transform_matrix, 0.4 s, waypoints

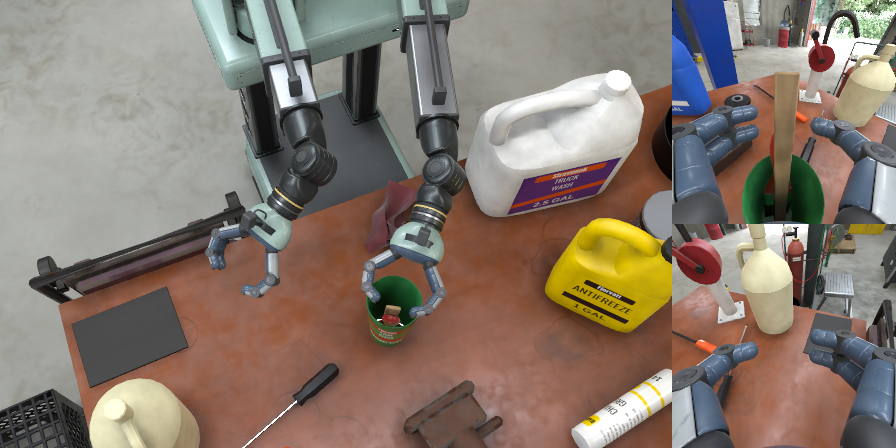R 644 -437 241, 38 -79 -47, -91 -42 -3, 52, tips 0 -35 132, 12 33 133, -12 34 133. L 797 -200 249, 70 -68 -24, -69 -72 4, 53, tips 0 36 133, 12 -34 133, -12 -34 134. Camera 1124 -434 1362, -41 16 -90, 38 93 0
right matrix: 0.173 -0.907 0.384 0.644 -0.439 -0.420 -0.794 -0.437 0.882 -0.031 -0.471 0.241; gripper: 0.052; thumb: 0.000 -0.035 0.132; index: 0.012 0.033 0.133; middle: -0.012 0.034 0.133
left matrix: 0.202 -0.690 0.695 0.797 -0.137 -0.723 -0.677 -0.200 0.970 0.041 -0.241 0.249; gripper: 0.053; thumb: 0.000 0.036 0.133; index: 0.012 -0.034 0.133; middle: -0.012 -0.034 0.134

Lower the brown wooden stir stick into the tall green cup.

right matrix: 0.174 -0.906 0.385 0.643 -0.439 -0.422 -0.793 -0.436 0.881 -0.032 -0.471 0.241; index: 0.012 0.034 0.133; middle: -0.012 0.034 0.134
left matrix: 0.202 -0.690 0.695 0.783 -0.138 -0.723 -0.677 -0.186 0.970 0.041 -0.241 0.260; thumb: 0.000 0.037 0.133
